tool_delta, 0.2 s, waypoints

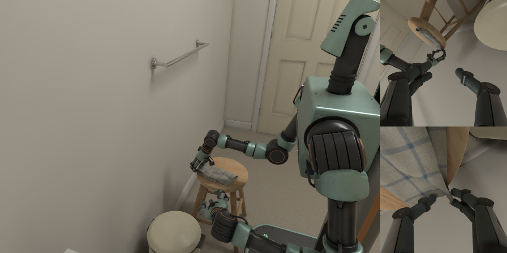R 50 839 1097, -29 94 20, -76 -9 -65, 27, tips 0 -23 145, 12 22 146, -12 21 146. L 92 709 720, -8 42 90, -85 45 -28, 45, tips 0 32 145, 12 -31 147, -12 -30 147. Camera 1311, 0 47 89, 100 -1 0

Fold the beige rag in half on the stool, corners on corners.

R500500500500500500507t500497500i500503500m500504500 L500500500500500500501t500500500i500500500m500500500
